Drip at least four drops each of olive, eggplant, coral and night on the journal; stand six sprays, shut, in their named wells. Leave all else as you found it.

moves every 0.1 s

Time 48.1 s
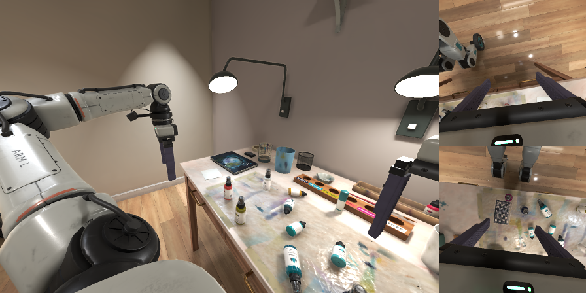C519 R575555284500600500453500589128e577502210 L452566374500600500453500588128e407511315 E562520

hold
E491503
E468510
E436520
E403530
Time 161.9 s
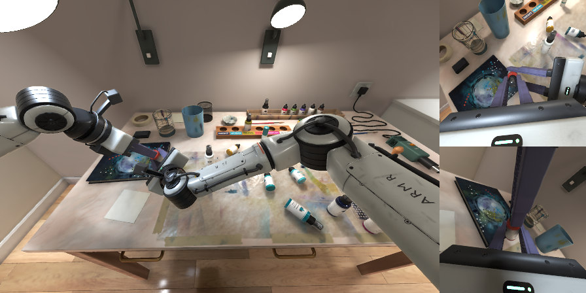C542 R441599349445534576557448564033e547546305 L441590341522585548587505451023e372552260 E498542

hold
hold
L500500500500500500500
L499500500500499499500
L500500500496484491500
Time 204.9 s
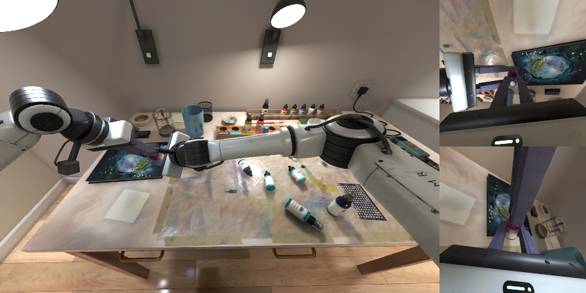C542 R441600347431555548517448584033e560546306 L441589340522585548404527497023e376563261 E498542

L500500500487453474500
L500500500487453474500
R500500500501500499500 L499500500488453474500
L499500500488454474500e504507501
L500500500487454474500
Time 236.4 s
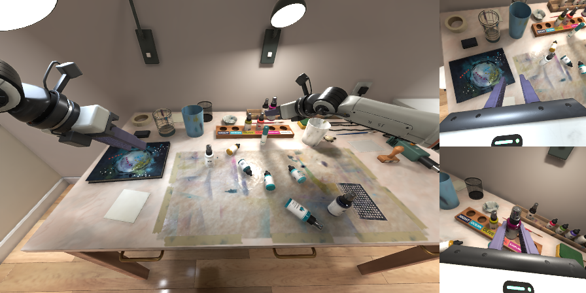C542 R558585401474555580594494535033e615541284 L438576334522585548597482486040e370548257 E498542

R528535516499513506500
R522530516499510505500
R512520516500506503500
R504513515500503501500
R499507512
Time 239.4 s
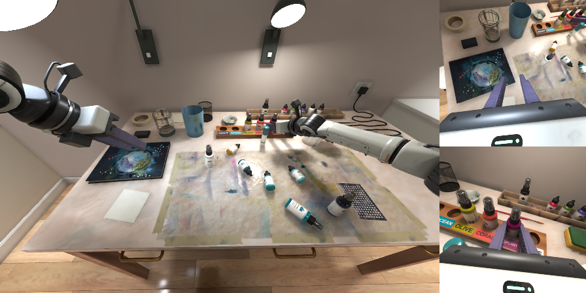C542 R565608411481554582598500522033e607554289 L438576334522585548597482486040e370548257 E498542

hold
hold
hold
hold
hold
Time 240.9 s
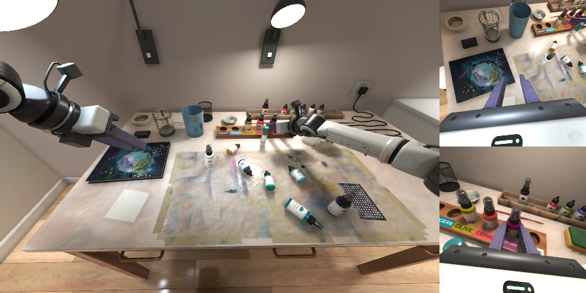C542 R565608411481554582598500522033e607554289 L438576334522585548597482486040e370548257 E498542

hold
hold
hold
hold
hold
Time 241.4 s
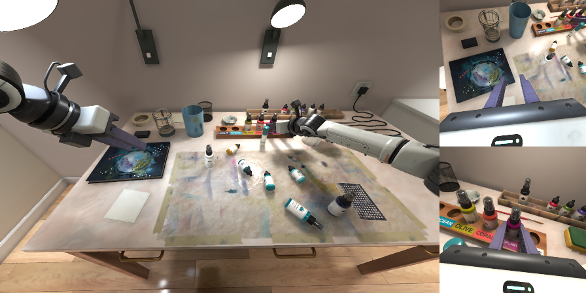C542 R565608411481554582598500522033e607554289 L438576334522585548597482486040e370548257 E498542

hold
hold
hold
hold
hold
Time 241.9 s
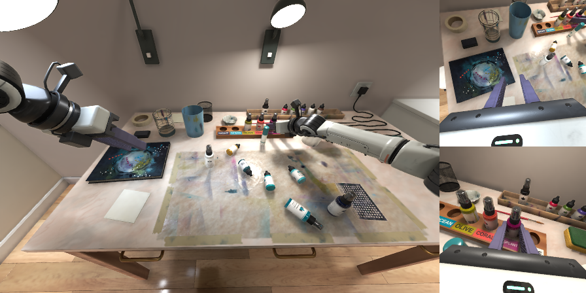C542 R565608411481554582598500522033e607554289 L438576334522585548597482486040e370548257 E498542

hold
hold
hold
hold
hold
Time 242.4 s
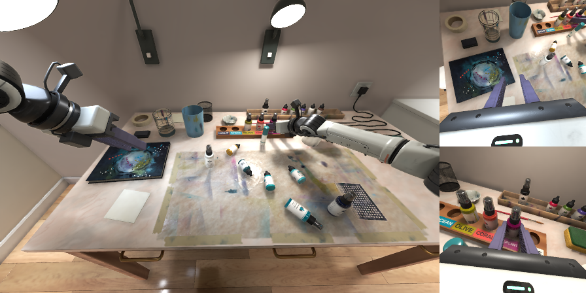C542 R565608411481554582598500522033e607554289 L438576334522585548597482486040e370548257 E498542

hold
hold
hold
hold
hold
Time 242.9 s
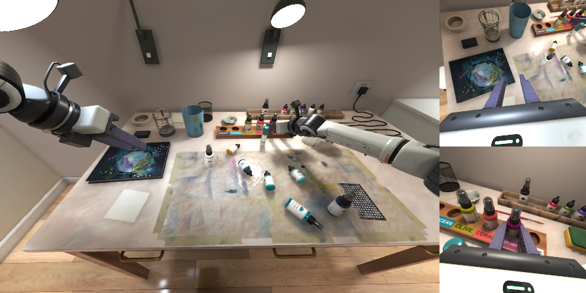C542 R565608411481554582598500522033e607554289 L438576334522585548597482486040e370548257 E498542

R500500500
hold
hold
hold
R500500500500500500510
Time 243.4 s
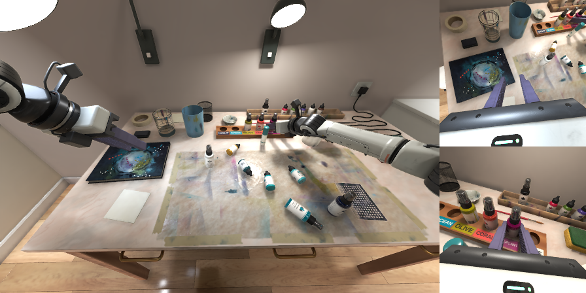C542 R565608411481554582598500522033e607554289 L438576334522585548597482486040e370548257 E498542

hold
hold
hold
hold
hold
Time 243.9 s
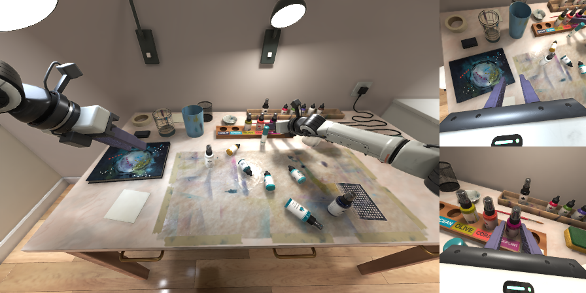C542 R565608411481554582598500522043e607554289 L438576334522585548597482486040e370548257 E498542

hold
hold
R501496495
R502490488
R503479478
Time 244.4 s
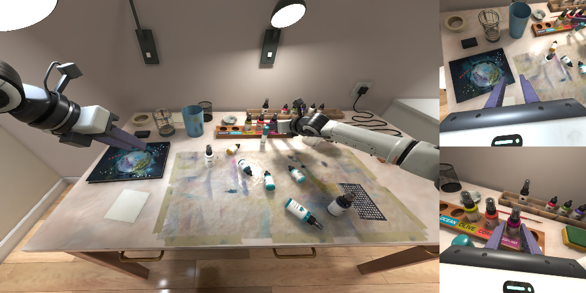C542 R566604407481554582598500522043e610553287 L438576334522585548597482486040e370548257 E498542

R501469471499501501528
R493464471496504501500
R482466474494506500500
R469475476493506500500e495486507
R460485474494506500500e487489514
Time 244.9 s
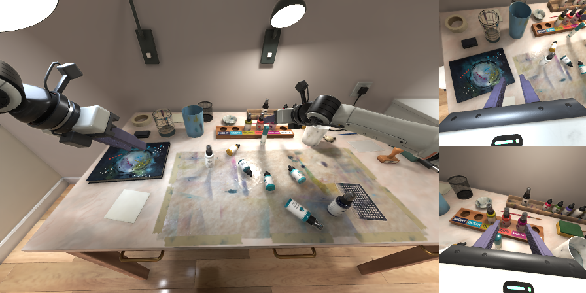C542 R556588392488561579599502514071e616546283 L438576334522585548597482486040e370548257 E498542

R455493473495505500500e483493517
R453497472495505500500e479497519
R453500472495505500500e476498520
R453499472496504500500e472496521
R453500471496504499500
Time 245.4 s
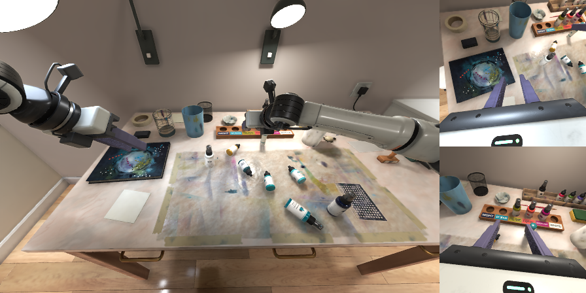C542 R531587377495567574600503504071e604544293 L438576334522585548597482486040e370548257 E498542

R453499471496505499500
R452499471495505500500
R453499472495504500500
R453499472496504500500e454493516
R453498472496505500500e452494513
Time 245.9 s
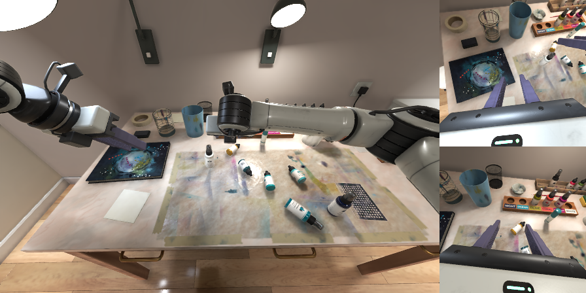C542 R502586359503573568600502494071e575541305 L438576334522585548597482486040e370548257 E498542

R456498473494507500500e447495510
R461498475493507500500e450495506
R472497481495506500500e463498502
R484498488497505500500e475499501
R493500495498503500500
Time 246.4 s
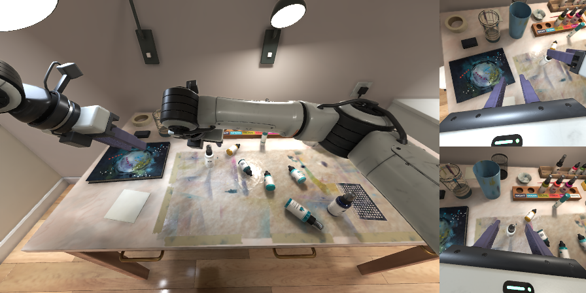C542 R489585350510578561599501483071e558540306 L438576334522585548597482486040e370548257 E498542

hold
hold
R500500500
hold
hold
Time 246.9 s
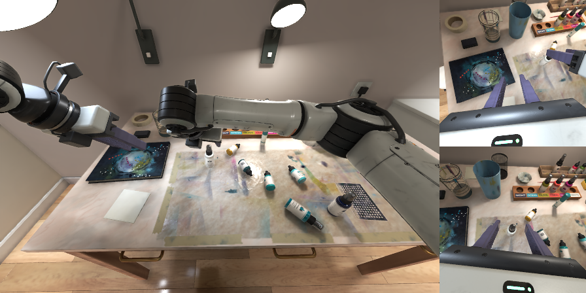C542 R489585350510579561599501483071e557540306 L438576334522585548597482486040e370548257 E498542

R501509502504500499496
R501519505508500498500
R501530507513500497500e499504500
R502537508517500497500e493500499
R502538508517500497496e488501499
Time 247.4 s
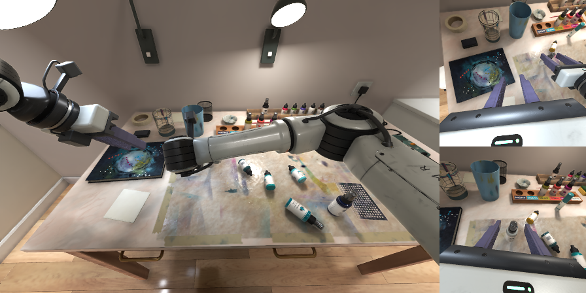C542 R490598354514563577598500483063e555542306 L438575334522585548597482486040e370548257 E498542

R502535506513499498500e482502498
R501526504508500499496e489503499 Le501500501
R500516501
R500508500500500500496
hold
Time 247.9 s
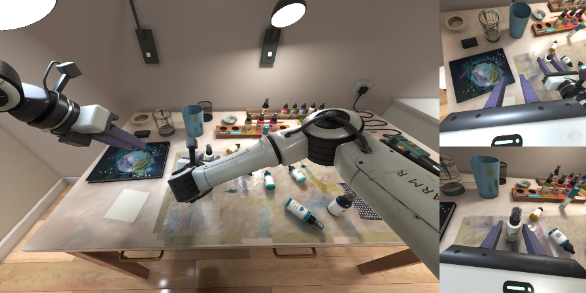C542 R490609355514554583599501483055e550544306 L438576334522585548597482486040e370548257 E498542

R501500499
R500500499499500500496
R500500500
R500500500500500500496
hold
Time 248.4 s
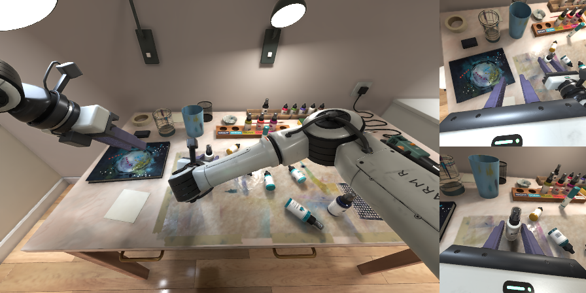C542 R490609355514554583599501483047e550544306 L438576334522585548597482486040e370548257 E498542

R500500500500500500496
hold
R500500500500500500496
hold
R500500500500500500496
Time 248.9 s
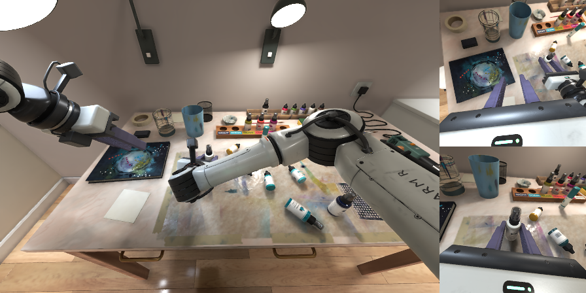C542 R490609355514554583599501483035e550544306 L438576334522585548597482486040e370548257 E498542

hold
R500500500500500500496
hold
R500500500500500500496
hold
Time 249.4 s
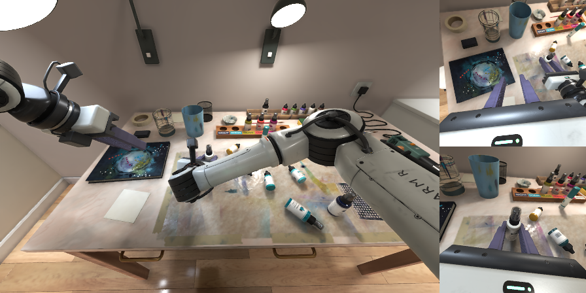C542 R490609355514555583599501483032e550544306 L438576334522585548597482486040e370548257 E498542

hold
hold
R500492500
R501483501
R506471504
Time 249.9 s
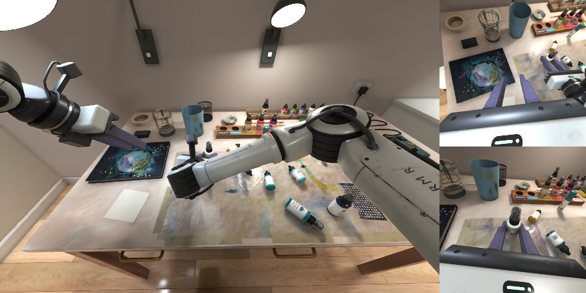C542 R491604355514555583599501483032e551542306 L438576334522585548597482486040e370548257 E498542

R513461508
R524460513
R532462518
R536464521e536476496
R538465521500501499500e537476493
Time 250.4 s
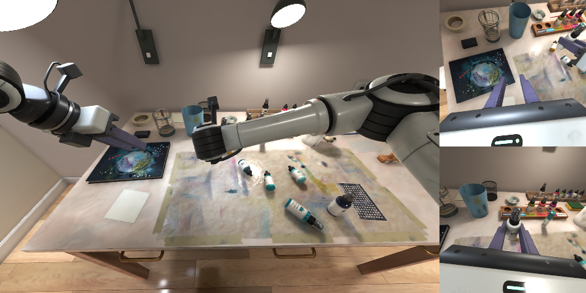C542 R508581365514555583598500483032e571527304 L438576334523585548597482486040e370548257 E498542

R539468521e537481491
R540474522e537486489
R543482524
R545491526
R547496527501501500500
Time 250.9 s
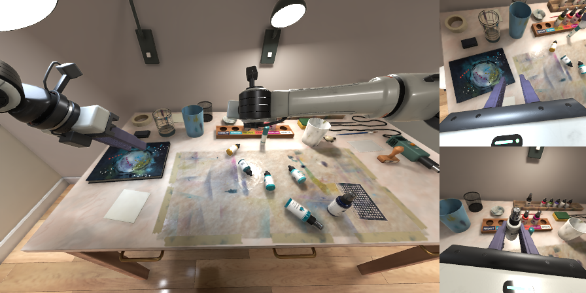C542 R532572379515555582598500482032e592524298 L438576334523585548597482486040e370548257 E498542

R548499527
R549500527e530503485
R549500527e525502486
R548499527e523503486
R547502526e519505488
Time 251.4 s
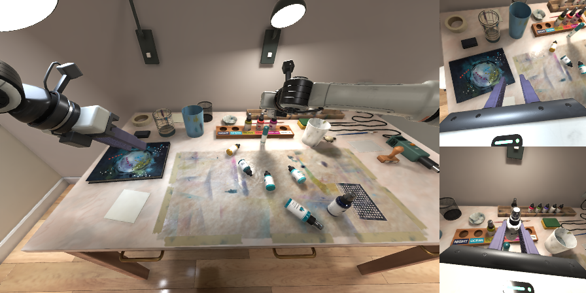C542 R556573392515554583598500482032e604525292 L438576334522585548597482486040e370548257 E498542

R544509524
R540517522
R535529519
R530538517
R525540516500501500500
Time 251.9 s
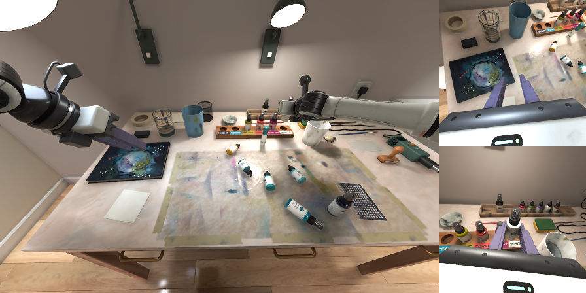C542 R576587404516554582598500481032e609533289 L438576334522585548597482486040e370548257 E498542

R521536516e495515505
R514526516e491510508
R508516516
R503508512
R502503508
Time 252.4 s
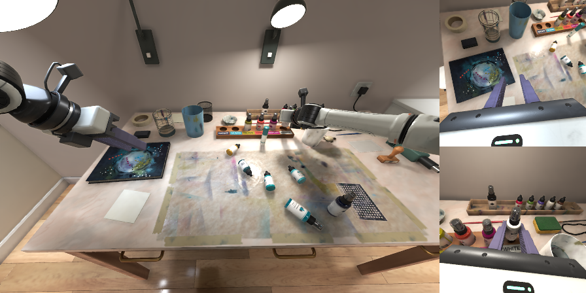C542 R582598412516554582598500481032e605539292 L438576334522585548597482486040e370548257 E498542

R501501504
hold
hold
hold
hold
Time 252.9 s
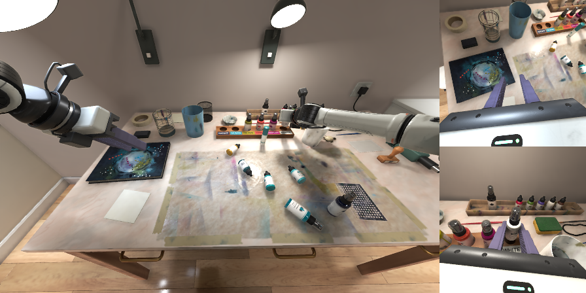C542 R582598412516554582598500481032e604540293 L438576334522585548597482486040e370548257 E498542

hold
hold
R500500500
R499503500
R499505500
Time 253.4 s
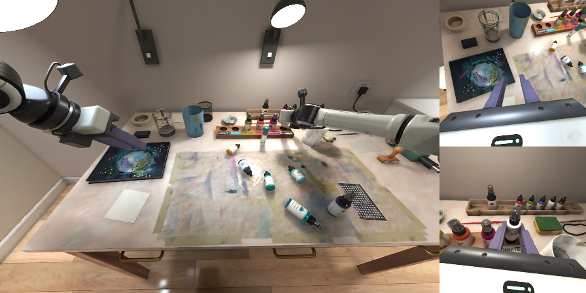C542 R582599412516555582598500481032e604540293 L438576334522585548597482486040e370548257 E498542

R499506500
R500505500
R500505500
R499506499
R499506499
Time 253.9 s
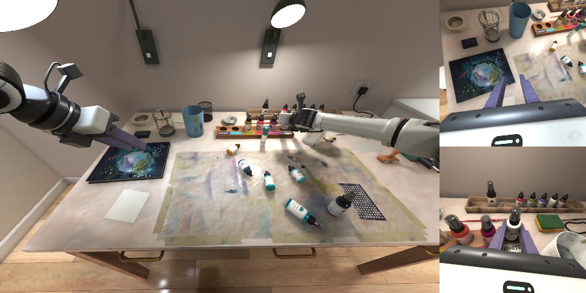C542 R582602412516554582598500481032e604542293 L438576334522585548597482486040e370548257 E498542

R500505500
R500505501
R500505500
R500505500
R500506500
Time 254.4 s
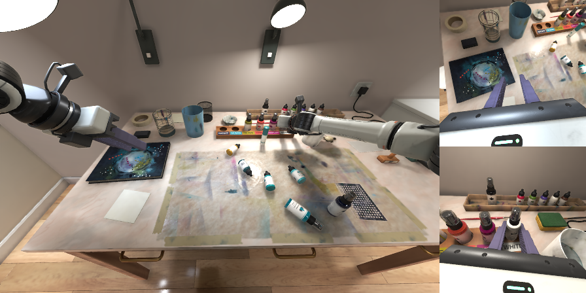C542 R582605412516554582598500481032e603544294 L438576334522585548597482486040e370548257 E498542

R500506500
R500505499
R500505499
R501504500
hold
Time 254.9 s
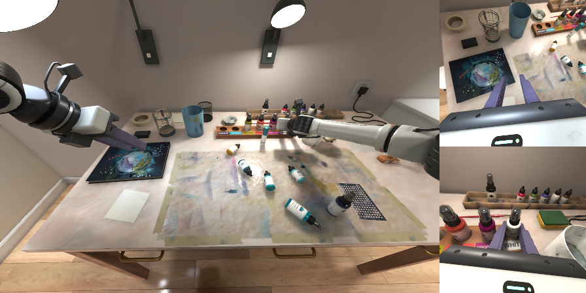C542 R582608412516554582598500481032e603545294 L438576334522585548597482486040e370548257 E498542

R500502500
hold
hold
R500502500500500500510
hold
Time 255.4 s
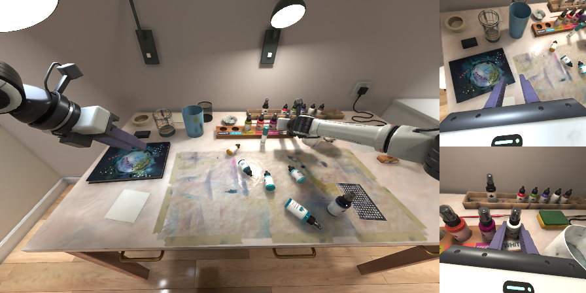C542 R582608412516554583598500481032e603545294 L438576334522585548597482486040e370548257 E498542

hold
hold
hold
hold
hold
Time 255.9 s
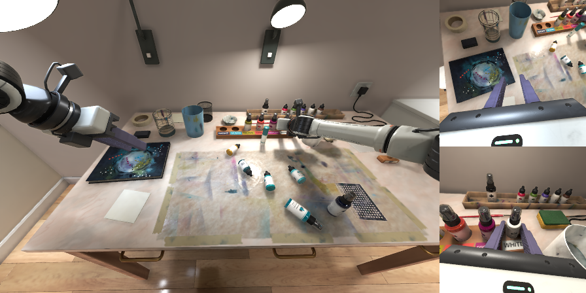C542 R582608412516554583598500481042e603545294 L438576334522585548597482486040e370548257 E498542

hold
R499496495
R498489488
R497479478499499500500e519484487
R496474468499498500528e525480481 Le500499500
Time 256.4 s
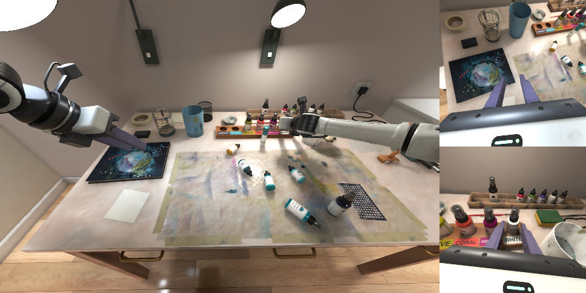C542 R581602405515555582598500482042e607542290 L438576334522585548597482486040e370548257 E498542

R498477459499495500500e532482471
R501483453498492500500
R503489449497489500500
R504492447496487500500
R505494447496486499500e532496447
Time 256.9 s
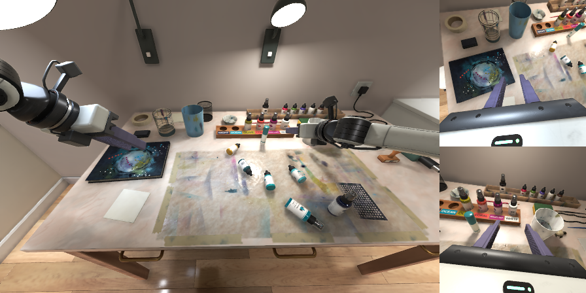C542 R582593378500558581600499500070e626536270 L438575334523585548597482486040e370548257 E498542

R504493447497485499500e526499446
R504493446498485500500
R504494446498486500500
R504494446498486500500
R504493446498485500500
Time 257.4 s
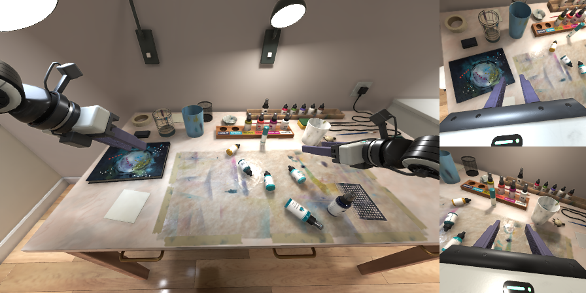C542 R584590348480561576596499527070e638540237 L438576334523585548597482486040e370548256 E498542

R505493446499485501500
R505493446499486501500e493521435
R504493446500486500500e486523440
R504492446500485501500e481522444
R504492448500485501500e479518449
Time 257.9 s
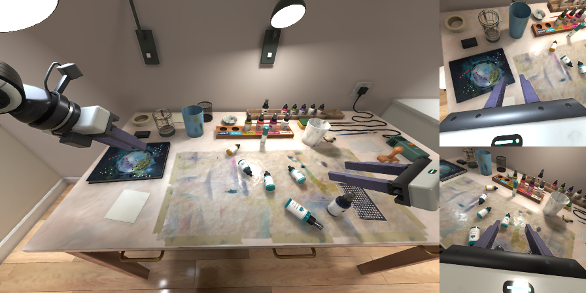C542 R587586319460561568586500551070e633552203 L438576334523585548597482486040e370548256 E498542

R504493452501487501500e477517458
R502495464500490501500e482515470
R501496477500493501500
R501499489
R501500497
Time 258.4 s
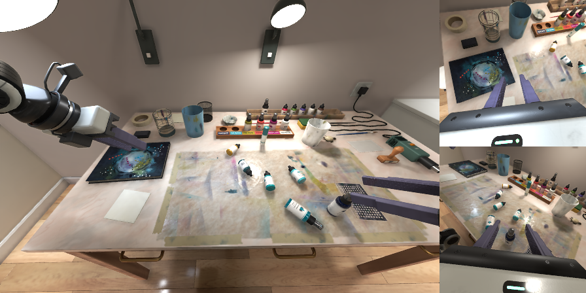C542 R588584305450560563579500562070e624558189 L438576334522585548597482486040e370548257 E498542

hold
hold
hold
R500509501500500500492
R499520502501500501500
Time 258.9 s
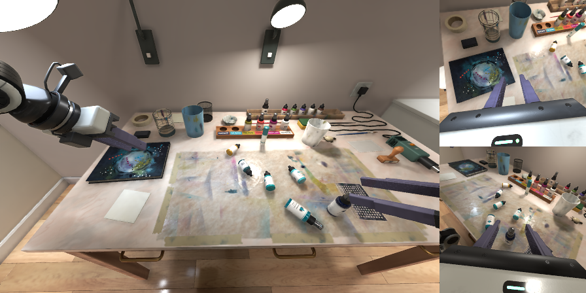C542 R588587305450560563579500562070e624558189 L438576334522585548597482486040e370548257 E498542

R497532504503500502500
R496541505504500502500e495511497
R497541504503500502492e495514499
R498535502502500501492e496511500
R498523501
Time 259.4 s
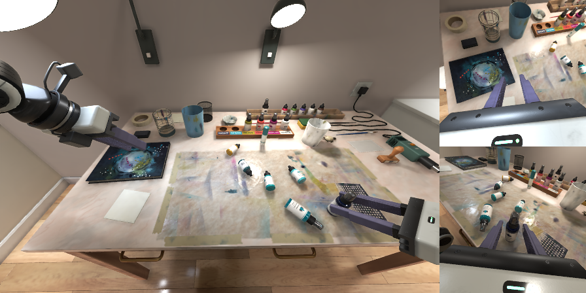C542 R586607307448555566578500562054e622563188 L438576334522585548597482486040e370548257 E498542

R500513500
hold
hold
R500500500500500500492
hold
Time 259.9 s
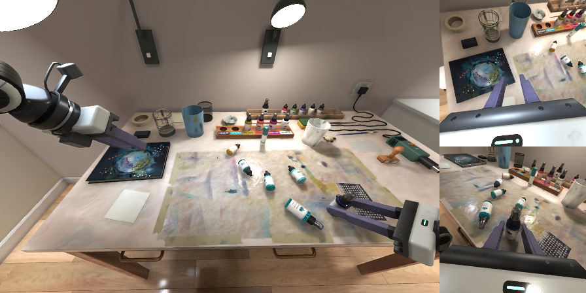C542 R586609307448555566578500562046e622564188 L438576334522585548597482486040e370548257 E498542

R500500500500500500492
hold
R500500500499500500492
hold
R500500500500500500492
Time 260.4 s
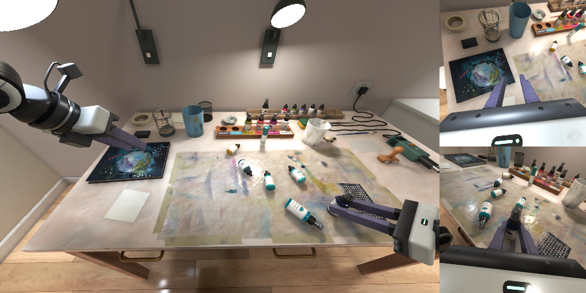C542 R586609307448555565578500562033e622563188 L438576334522585548597482486040e370548257 E498542

hold
hold
hold
R500493500
R499484501
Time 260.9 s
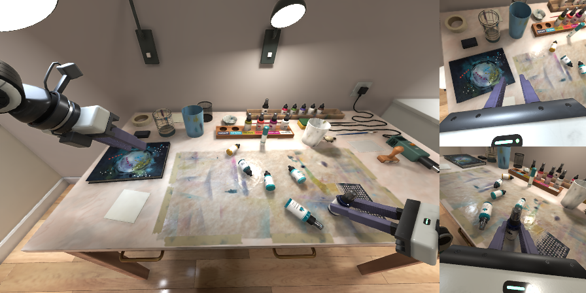C542 R586607307448555565578500562033e622563188 L438576334522585548597482486040e370548257 E498542

R494473505501499500500e504496503
R487465510503498499500e507496509
R478465518506496498500e513493519
R470469525508494497500e518492530
R465471529508493497500e521489538
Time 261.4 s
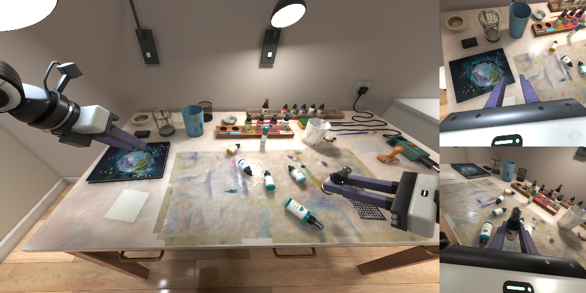C542 R575589316445551566573491567033e628559196 L438576334522585548597482486040e370548257 E498542

R463472530509492497500e521484543
R462475529509492497500e518481547
R460479527508493496500e515479549
R457487522508493495500
R453495517507493495500
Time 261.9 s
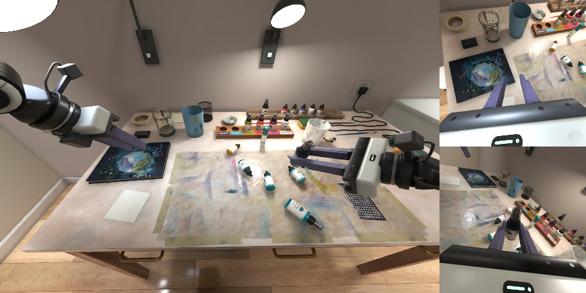C542 R553579330440546565562475575033e637548223 L438576334522585548597482486040e370548257 E498542

R449501514506492495500
R447505512506492494500
R447507511506492494500
R447506511506492495500
R448506512506492495500
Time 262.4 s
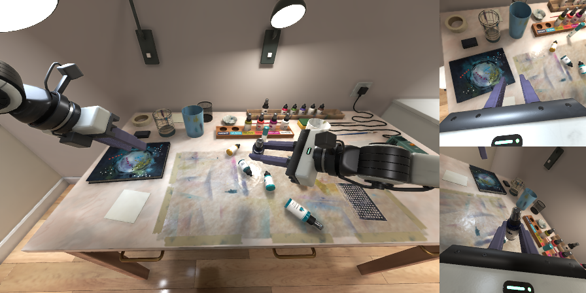C542 R523582337435546560546461580033e633534257 L438576334522585548597482487040e370548257 E498542

R448506512506492495500
R448506511506493495500
R448507511505494495500
R449510510503495495500e460504545
R449512508502496496500e456503541
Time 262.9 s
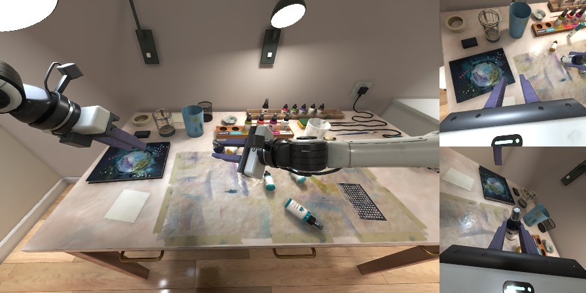C542 R494586342432548555531451581033e613536285 L438576334522585548597482487040e370548257 E498542

R449512507501497496500e455505536
R449513507500498497500e452504532
R450513507500498497500
R450513506500497497500
R449514506500497497500e448505518
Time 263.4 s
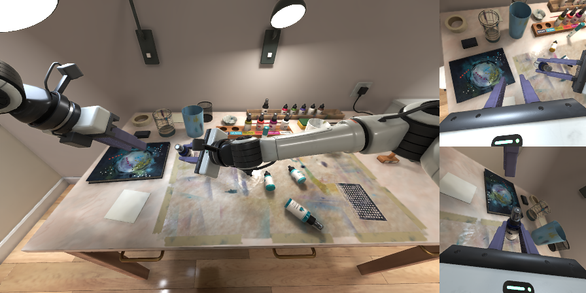C542 R465593345431552551523449583033e586538302 L438576334522585548597482486040e370548257 E498542

R450513507500498497500e447501514
R452513506500498497500
R456511506500498497500
R468509505
R481506504500499498500
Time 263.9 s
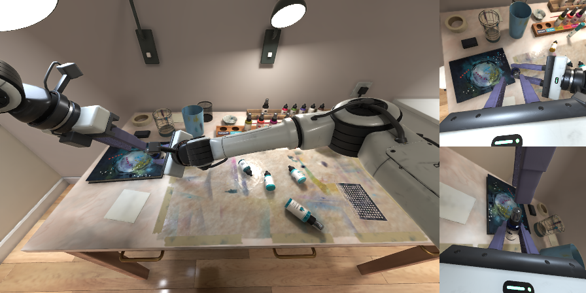C542 R442598346432555548518449584033e561539306 L438576334522585548597482486040e370548257 E498542

R493503504
hold
hold
R500500500
R500500500
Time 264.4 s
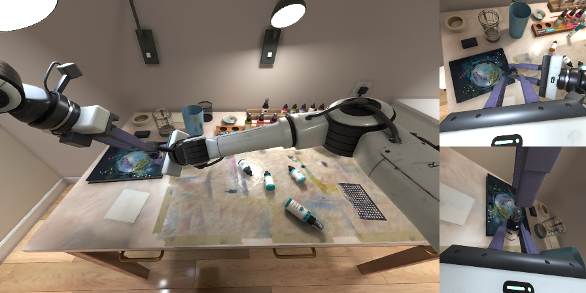C542 R441599347432556548517448584033e558539306 L438576334522585548597482486040e370548257 E498542

hold
hold
hold
hold
L502508504
